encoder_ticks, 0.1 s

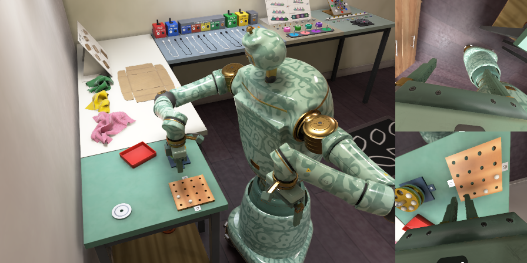R joints 90 21 -71 104 132 -136 -33, 480 -60 93, -1 0 -100, 28 96 -1, 18. L joints 87 84 -58 144 151 -128 107, 313 320 136, -9 0 -100, 0 -100 0, 110. Torso joints 213. Base. Camera 843 780 924, -38 -71 -59, -87 50 -4
3069,2285,1243,3229,3544,500,1668,18,3036,3008,1386,3684,3769,588,3264,110,213,0,0,2048

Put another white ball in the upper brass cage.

3025,2195,1274,3123,3479,469,1553,21,3035,3009,1386,3684,3768,590,3262,110,213,0,0,2048
